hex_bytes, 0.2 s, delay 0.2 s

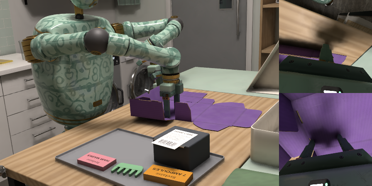R 103 444 1317, 1 100 0, 51 0 86, 76. L 74 420 1578, 10 100 -1, 52 -4 86, 0. Base. Camera 459, -2 26 96, 100 6 0

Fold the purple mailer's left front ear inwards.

8008008008008008004F56D870E8167E6902803FFC800800800
